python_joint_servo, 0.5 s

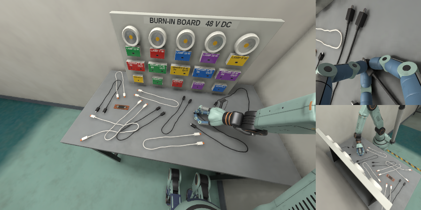R joints 17 8 134 88 51 33, 423 57 813, 45 63 -63, -36 -53 -77, 8, tips 0 -11 142, 13 3 143, -12 2 143. Torso joints 87. Base. Head 10 54. Camera 74 223 1323, 58 10 -80, 17 -99 0
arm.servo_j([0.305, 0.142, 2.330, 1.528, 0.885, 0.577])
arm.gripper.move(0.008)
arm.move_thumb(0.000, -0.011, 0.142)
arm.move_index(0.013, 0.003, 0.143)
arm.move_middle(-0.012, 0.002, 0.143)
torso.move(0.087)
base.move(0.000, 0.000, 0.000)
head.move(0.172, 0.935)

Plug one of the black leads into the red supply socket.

arm.servo_j([0.309, 0.095, 2.321, 1.480, 0.892, 0.648])
arm.gripper.move(0.000)
arm.move_thumb(0.000, -0.010, 0.142)
arm.move_index(0.004, 0.002, 0.140)
arm.move_middle(-0.002, 0.002, 0.139)
